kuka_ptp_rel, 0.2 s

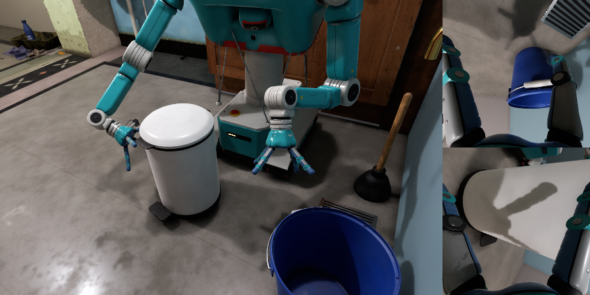R joints 55 33 -21 33 105 -87 -80, 507 -254 217, -15 87 -46, 63 45 64, 126, tips 0 -105 99, 104 0 100, 0 104 100, -104 0 100. L joints 24 14 -14 118 -13 -91 1, 484 270 296, 45 24 -86, -86 39 -34, 126, tips 0 69 123, 101 0 103, 0 -104 100, -103 0 101. Torso joints 8. Camera 1060 454 871, -65 -43 -62, -51 86 -7

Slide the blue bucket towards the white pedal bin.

R: PTP_REL {A1 0.05, A2 -0.10, A3 0.08, A4 -0.16, A5 0.07, A6 -0.05, A7 -0.08}
L: PTP_REL {A1 1.52, A2 4.59, A3 7.10, A4 -0.46, A5 9.21, A6 -1.49, A7 -5.75}
L: SET_thumb({thumb_x 0.0, thumb_y 9.0, thumb_z -4.1})
L: SET_index({index_x -3.1, index_y 0.0, index_z 2.9})
L: SET_middle({middle_x 0.0, middle_y 4.2, middle_z 4.5})
L: SET_ring({ring_x 4.1, ring_y 0.0, ring_z 3.7})
